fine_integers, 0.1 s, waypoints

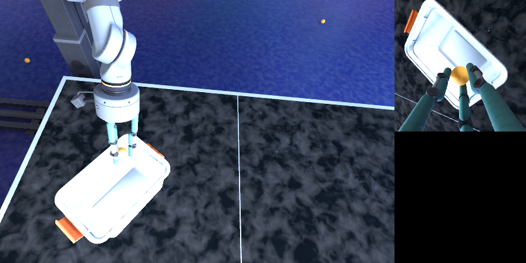R 264 -663 960, -6 -37 -93, -74 64 -20, 38. Camera 454 -948 1582, 2 51 -86, 100 6 6
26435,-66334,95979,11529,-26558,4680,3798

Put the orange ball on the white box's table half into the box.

26309,-66971,94428,11613,-26717,4635,3423
